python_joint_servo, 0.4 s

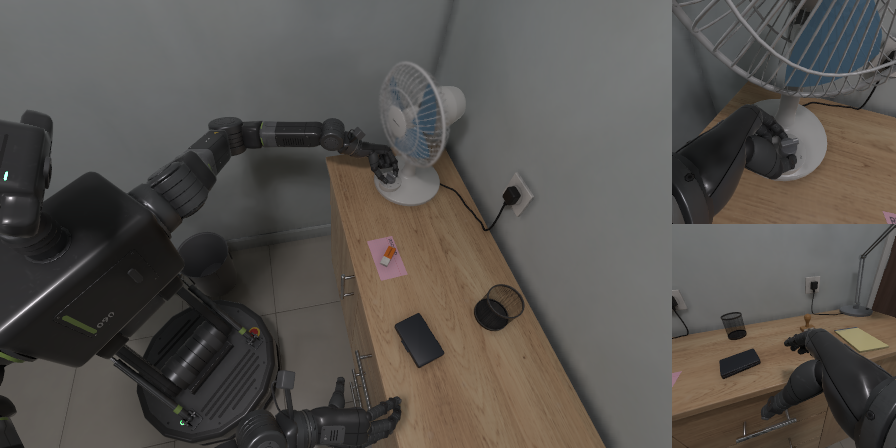R joints 84 18 -88 89 -148 30 -82, 577 147 100, 6 73 -68, 95 18 26, 96, tips 15 -12 123, 21 106 124, 4 106 125, -13 107 122, -28 104 102. L joints -47 51 63 95 68 -37 60, 323 716 49, 69 -20 -70, -28 -96 0, 15, tips 16 -26 124, 16 -67 125, 6 -45 63, -10 -43 56, -22 -42 51. Torso joints 211. Camera 585 24 845, -31 47 -83, 83 56 0
right.servo_j([1.465, 0.313, -1.537, 1.554, -2.586, 0.528, -1.424])
right.gripper.move(0.096)
right.move_thumb(0.015, -0.012, 0.123)
right.move_index(0.021, 0.106, 0.124)
right.move_middle(0.004, 0.106, 0.125)
right.move_ring(-0.013, 0.107, 0.122)
right.move_little(-0.028, 0.104, 0.102)
left.servo_j([-0.823, 0.891, 1.093, 1.651, 1.186, -0.643, 1.051])
left.gripper.move(0.015)
left.move_thumb(0.016, -0.026, 0.124)
left.move_index(0.016, -0.067, 0.125)
left.move_middle(0.006, -0.045, 0.063)
left.move_ring(-0.010, -0.043, 0.056)
left.move_little(-0.022, -0.042, 0.051)
torso.move(0.211)

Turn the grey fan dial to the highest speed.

left.servo_j([-0.825, 0.897, 1.095, 1.630, 1.256, -0.640, 0.982])
left.gripper.move(0.019)
left.move_thumb(0.016, -0.023, 0.124)
left.move_index(0.016, -0.071, 0.125)
left.move_ring(-0.010, -0.042, 0.056)
